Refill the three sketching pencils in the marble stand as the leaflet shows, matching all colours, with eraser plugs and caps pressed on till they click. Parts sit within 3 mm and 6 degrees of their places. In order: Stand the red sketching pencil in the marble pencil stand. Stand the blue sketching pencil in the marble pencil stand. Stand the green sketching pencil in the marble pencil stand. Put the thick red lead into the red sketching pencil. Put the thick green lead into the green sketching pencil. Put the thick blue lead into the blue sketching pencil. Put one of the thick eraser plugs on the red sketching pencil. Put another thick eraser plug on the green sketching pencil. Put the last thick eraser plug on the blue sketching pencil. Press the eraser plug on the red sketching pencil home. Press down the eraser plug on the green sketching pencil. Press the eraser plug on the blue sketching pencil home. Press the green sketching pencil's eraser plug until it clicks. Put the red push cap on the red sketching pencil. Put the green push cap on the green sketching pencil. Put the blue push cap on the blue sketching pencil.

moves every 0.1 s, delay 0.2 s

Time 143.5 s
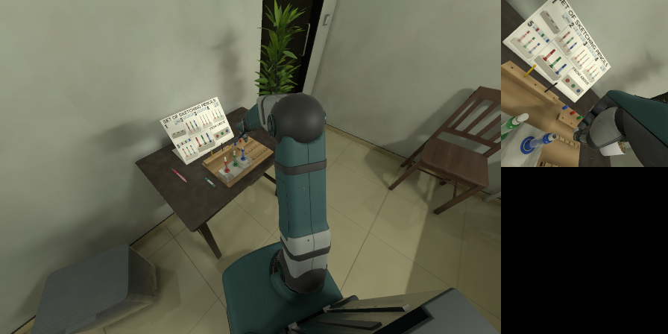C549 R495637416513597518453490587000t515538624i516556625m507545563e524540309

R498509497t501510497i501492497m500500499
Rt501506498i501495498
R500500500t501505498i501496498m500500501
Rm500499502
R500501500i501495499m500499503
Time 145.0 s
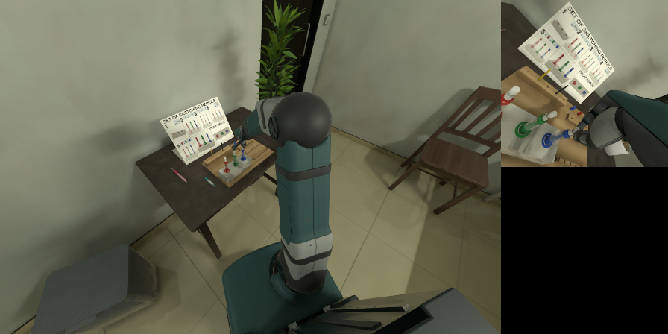C549 R493641411513597518452490587000t515538624i516557626m507544566e523541310

Rt501506498i501493497
Rt501507498i501492497m500501499
Rt501509497i501490496m500501498
R500498499t501510497
R500495499t502511497i502489497
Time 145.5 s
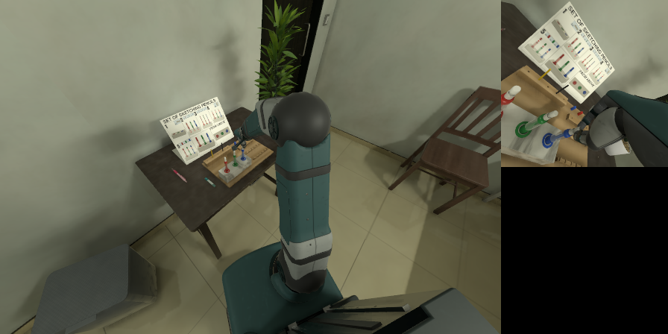C549 R493642411513597518452490587000t515538624i516556625m507545565e523541310

R500495500t501509497i501491497m500500499
Rt501505498i501495498
Rt501504499i500496499m500500501
hold
Rm499499502
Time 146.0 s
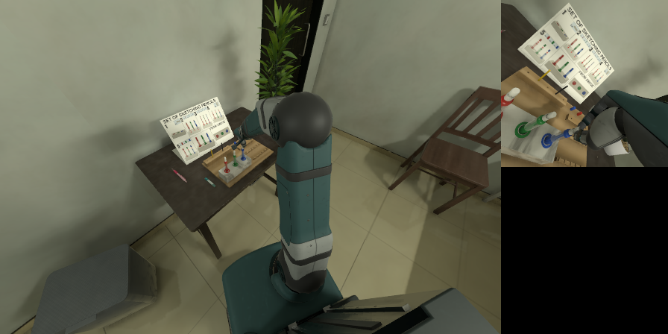C549 R493640411513597518452490587000t514538624i516556625m507545563e524540309

R501502500i501495498
R501504500
hold
hold
hold
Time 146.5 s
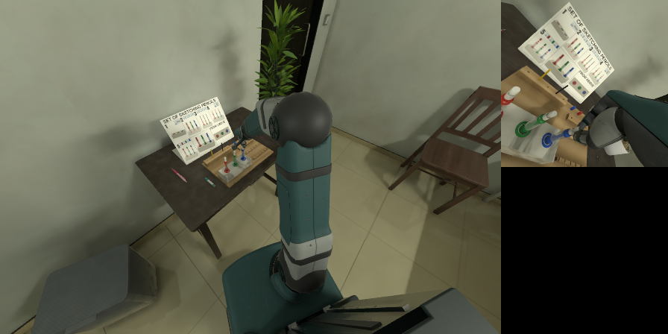C549 R494641411513597518452490587000t515538624i516556625m506544565e523540309

Rt500503499i500498499
Rt500501500i500500501
Rt500498500i500502500
Rt500495500i500504500
Rt500491500i499508499m500500502
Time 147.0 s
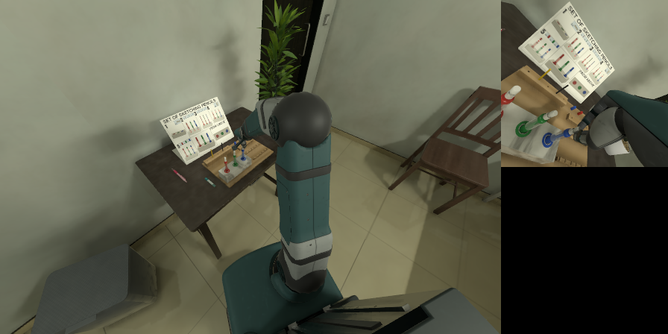C549 R494641411513597518452490587000t515537624i516558626m506544566e523540309

Rm500498504
Rm500498504
Ri500501500m500498504
R500496500t501499500m500500502
R500490500m500500502
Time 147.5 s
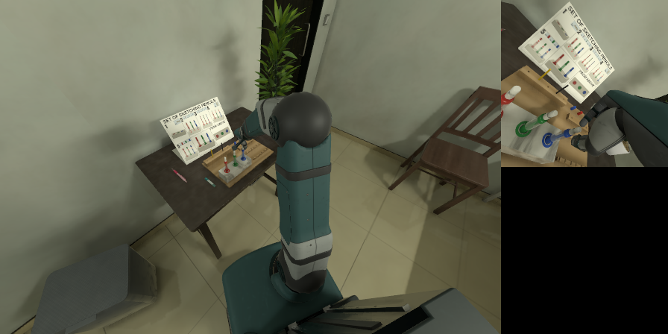C549 R494641411513597518452490587010t514529624i515565625m506542569e523540309

R500486500m500501502
R500486500
R500490500m500501502
hold
R501499500
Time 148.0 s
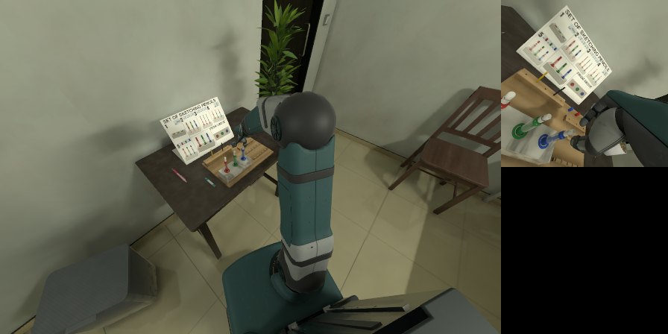C549 R494636411513597518452490587010t515528624i516565625m506542572e524539307

Rm500501501
hold
Rt504502500i499504501m500501502
Rt527513497i499525501m499499514
Rt546532485i502552492m497528545
Rt546549469i506564477m496580544
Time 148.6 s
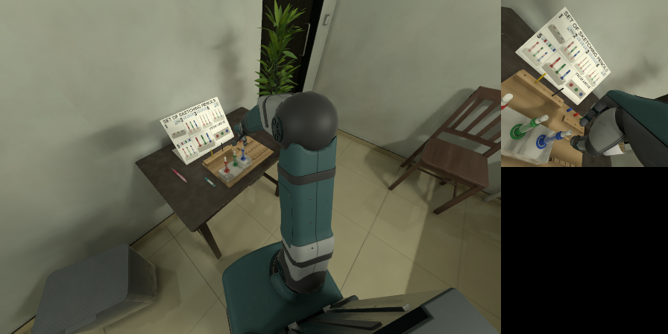C549 R494635411513597518452490587011t523531624i515572627m506543578e524539306

Rt521557458i509549474m498602515
Rt497547463i509525482m501578487
Rt487529476i506509492
Rt489513490i504506494m501510491
Rt493504498m500507493
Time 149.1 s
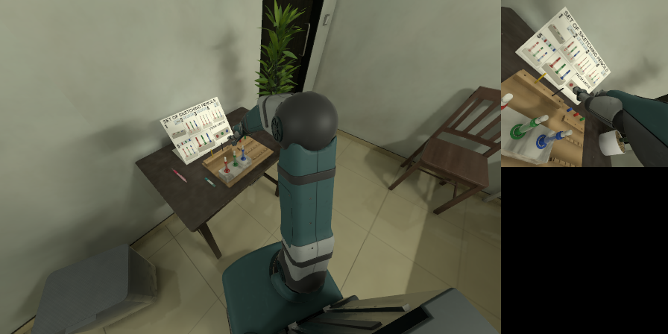C549 R494635411513597518452490587029t565597579i524638602m504644611e524539306

R495504498501500502500
R485510494503500504500i500501499
R475518489506499507500
R466524485508499510500
R461527482510499512500
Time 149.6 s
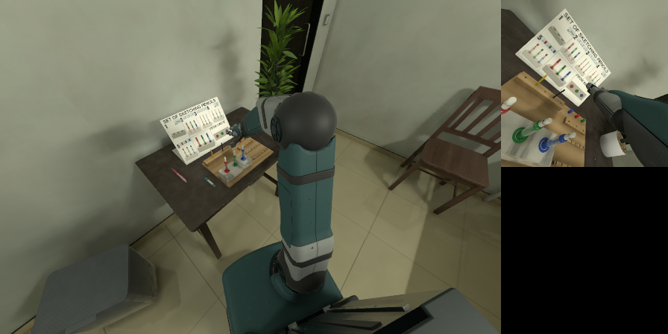C549 R490638410509597521452486587029t555604574i527643597m504653602e523539307

R459527482510498514500
R460527482510498515500
R462525483509498515500
R471523487507498512500
R484521493
